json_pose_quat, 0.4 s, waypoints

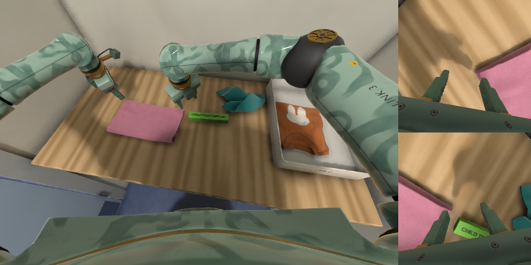R 558 32 61, 25 -8 -97, 55 -81 21, 58. L 621 324 60, 25 -3 -97, -83 -52 -20, 58. Base. Camera 163 -2 485, 50 -2 -87, -3 -100 0
{"right": {"position": [0.558, 0.032, 0.061], "rotation": [0.077, 0.945, 0.299, 0.108], "gripper": 0.058}, "left": {"position": [0.621, 0.324, 0.060], "rotation": [0.051, -0.865, 0.486, -0.119], "gripper": 0.058}, "base": [0.000, 0.000, 0.000]}

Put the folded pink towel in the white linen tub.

{"right": {"position": [0.497, 0.075, 0.061], "rotation": [0.056, 0.860, 0.500, 0.090]}, "left": {"position": [0.551, 0.315, 0.061], "rotation": [0.030, -0.728, 0.678, -0.096]}}
